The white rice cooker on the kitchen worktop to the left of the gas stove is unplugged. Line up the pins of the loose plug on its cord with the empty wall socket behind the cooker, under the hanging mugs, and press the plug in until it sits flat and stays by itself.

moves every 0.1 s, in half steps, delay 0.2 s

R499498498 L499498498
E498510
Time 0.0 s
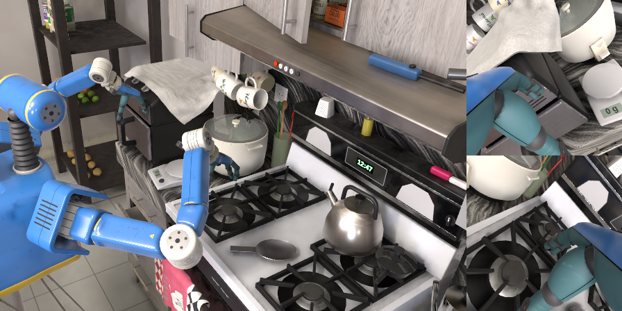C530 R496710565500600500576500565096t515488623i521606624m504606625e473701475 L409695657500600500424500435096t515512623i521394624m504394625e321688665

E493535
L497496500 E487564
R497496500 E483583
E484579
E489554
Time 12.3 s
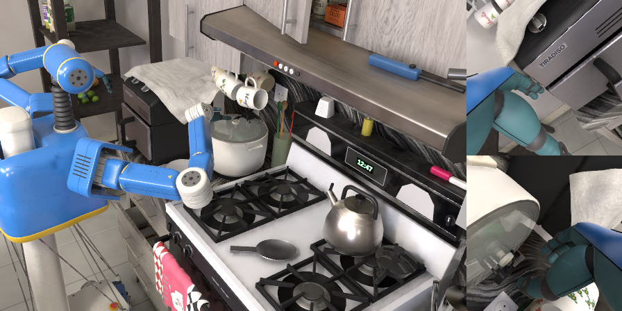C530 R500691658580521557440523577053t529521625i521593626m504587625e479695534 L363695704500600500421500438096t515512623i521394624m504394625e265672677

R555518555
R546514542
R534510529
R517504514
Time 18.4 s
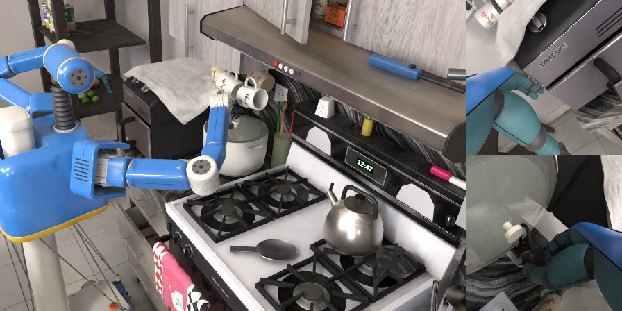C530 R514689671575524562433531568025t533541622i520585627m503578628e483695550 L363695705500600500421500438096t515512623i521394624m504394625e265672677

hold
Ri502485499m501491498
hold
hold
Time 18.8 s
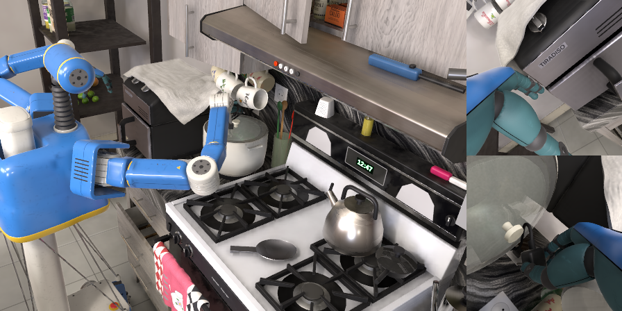C530 R514689671575524562433531568022t536541622i520583627m502573628e483695550 L363695705500600500421500438096t515512623i521394624m504394625e265672677

R500494500502500494500t480504499i501501499m501489496
R502494501505500489500t482516494i500493499m501484494
R507496504510500480500t485526488i500486498m502481493
R510496507514502475500t493530486
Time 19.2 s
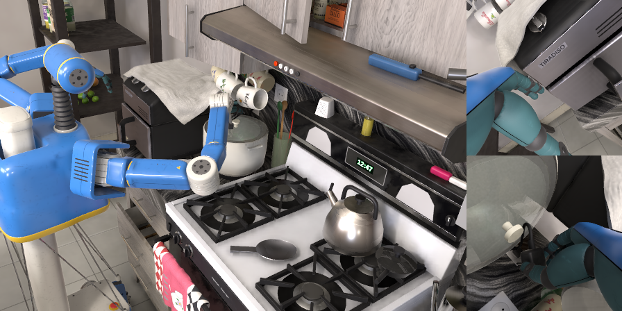C530 R514689671575523562434531568023t536540622i520583627m503573628e483695550 L363695705500600500421500438096t515512623i521394624m504394625e265672677

R512496510517502470500t495530486i500488499
R515494514518502469500t496529486e501522498
R518494516517502466500e503524507
R520492518519504464500
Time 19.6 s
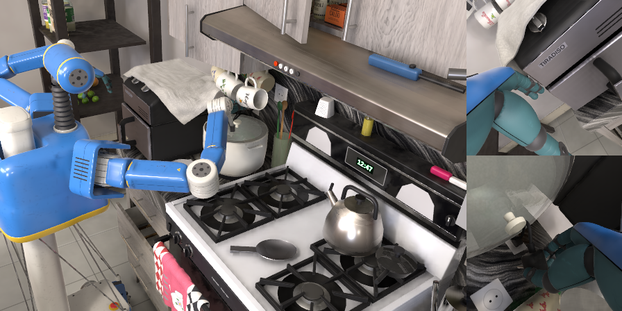C530 R517688673578504563440536572026t530538623i520582626m503575628e483699549 L363695704500600500421500438096t515512623i521394624m504394625e265672677

R520492520519504464500
R524488525519504464500t495527487i500487499
R535492535519506464500
R546496542516506468500
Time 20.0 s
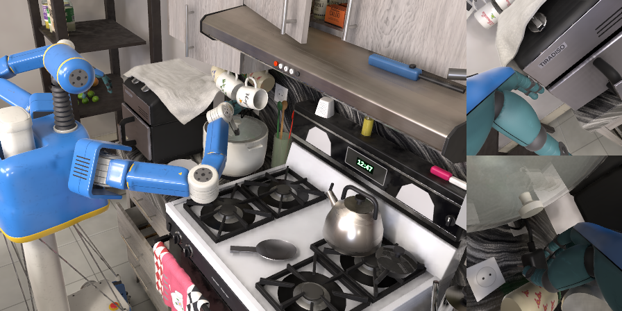C530 R521686677577479560451539578025t531539623i520583626m503575628e484707553 L363695704500600500421500438096t515512623i521394624m504394625e265672677

R556504546510504473500t495527487m501480493
R563512546501500479500
R566516545495500485500
R567514544493500488500
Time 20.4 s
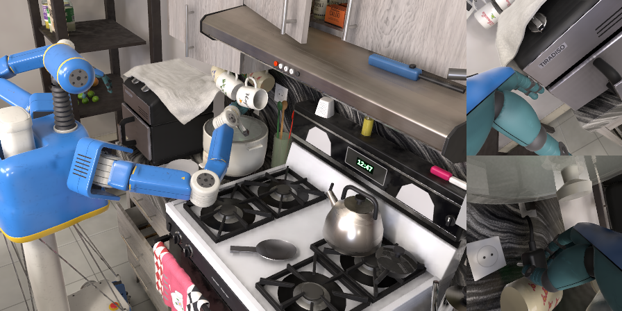C530 R529685684573460555460541582024t533539622i519583626m503574628e484714561 L363695705500600500421500438096t515512623i521394624m504394625e265672677

R561506542493502493500i501486498m502483493
R553496539492502497500
R540490533493502503500
R529488526495504504500
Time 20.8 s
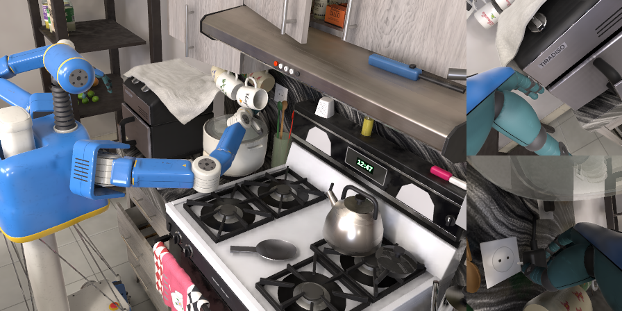C530 R541688694570456557464547581022t535541622i518583626m501572628e484704571 L363695704500600500421500438096t515512623i521394624m504394625e265672677

R516490513
hold
hold
hold
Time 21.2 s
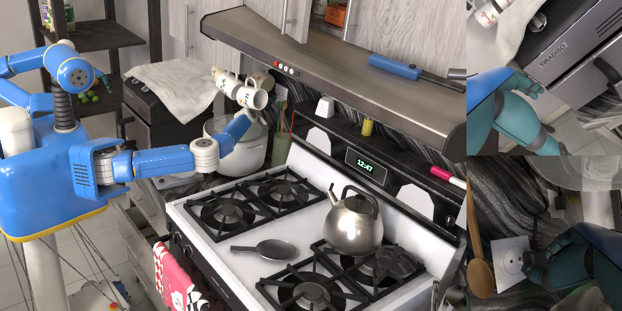C530 R548687699571459557465549580021t535541622i517583625m501571627e483692580 L363695705500600500421500438096t515512623i521394624m504394625e265672677

hold
R500498500
R504500501498502496500
R506502502495504492500
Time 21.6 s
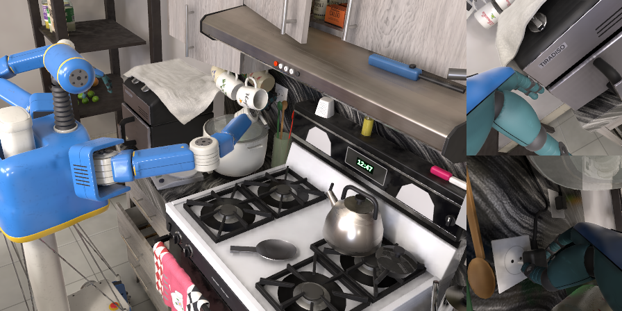C530 R548687699572459557465549580021t535541621i517583625m501571627e483692580 L363695705500600500421500438096t515512623i521394624m504394625e265672677

R508502503495504490500
R508502503495504492500
R509498504
R509498504
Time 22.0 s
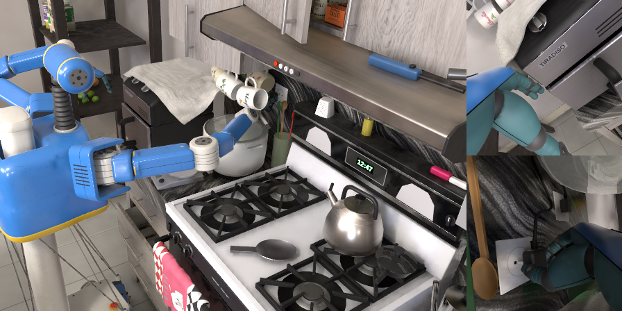C530 R549688700571458557468553579021t535541621i517583625m501571627e483693581 L363695705500600500421500438096t515512623i521394624m504394625e265672677

R508496505
R508498503
hold
hold
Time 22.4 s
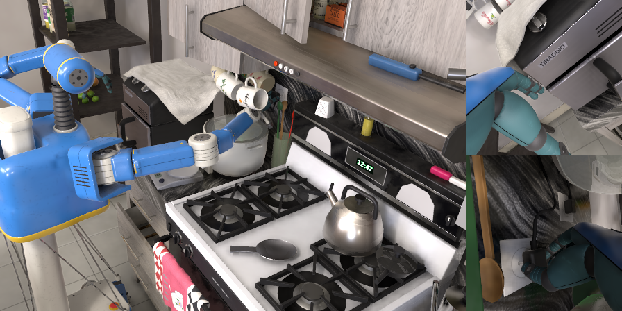C530 R551688702571458557470554578021t535541621i517582625m501571627e482691584 L363695705500600500421500438096t515512623i521394624m504394625e265672677

hold
R499496497
hold
R503498499
R506498502
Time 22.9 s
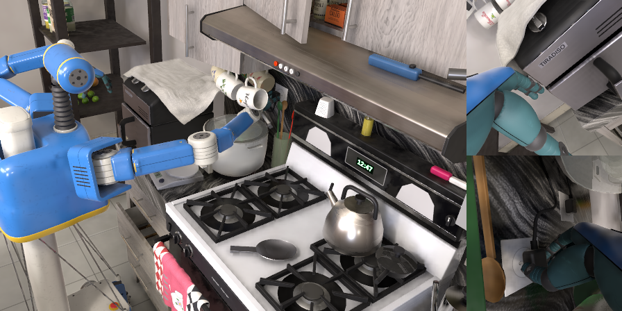C530 R552688702571458557469554578021t535541621i517582625m501571627e482690585 L363695705500600500421500438096t515512623i521394624m504394625e265672677

R509498504
R511498505
R514500507
R514500507
